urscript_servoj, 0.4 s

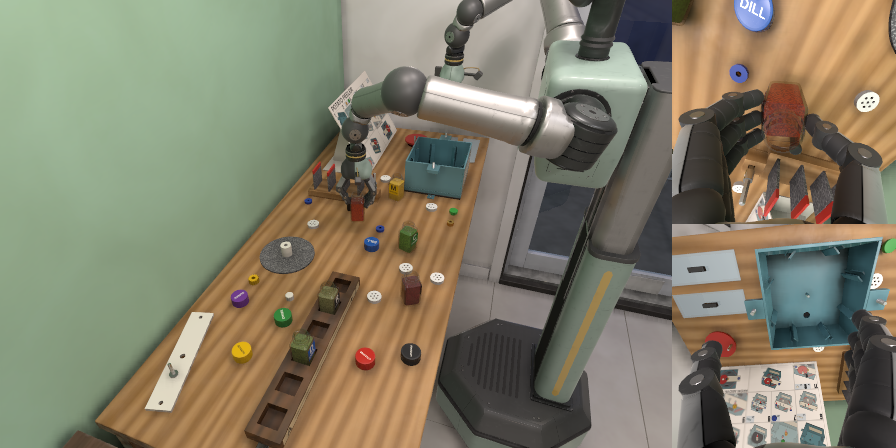R joints -18 128 23 131 -65 26 61, 399 -336 269, 1 0 -100, 0 100 0, 126, tips 0 -75 145, 23 74 147, 0 74 147, -23 74 147. L joints 106 10 -125 79 -61 21 -2, 594 77 110, 0 1 -100, 95 31 0, 40, tips 0 29 145, 23 -28 146, 0 -29 147, -23 -28 146. Torso joints 785. Base. Camera 212 1126 859, 32 -73 -60, -93 -36 -5
servoj([-0.3178, 2.2420, 0.4099, 2.2849, -1.1278, 0.4595, 1.0701]) # right
rq_move(0) # right
set_thumb([0.000, -0.075, 0.145]) # right
set_index([0.023, 0.074, 0.147]) # right
set_middle([0.000, 0.074, 0.147]) # right
set_ring([-0.023, 0.074, 0.147]) # right
servoj([1.8425, 0.1731, -2.1832, 1.3862, -1.0658, 0.3615, -0.0311]) # left
rq_move(173) # left
set_thumb([0.000, 0.029, 0.145]) # left
set_index([0.023, -0.028, 0.146]) # left
set_middle([0.000, -0.029, 0.147]) # left
set_ring([-0.023, -0.028, 0.146]) # left
set_torso([0.785])
set_base([0.000, 0.000, 0.0000])

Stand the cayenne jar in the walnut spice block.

servoj([-0.3225, 2.2520, 0.4209, 2.2898, -1.1242, 0.4623, 1.0852]) # right
servoj([1.8433, 0.1829, -2.1840, 1.3923, -1.0623, 0.3596, -0.0345]) # left
rq_move(203) # left
set_thumb([0.000, 0.020, 0.142]) # left
set_index([0.023, -0.024, 0.145]) # left
set_middle([0.000, -0.021, 0.145]) # left
set_ring([-0.023, -0.023, 0.145]) # left
set_base([0.000, 0.010, 0.0002])
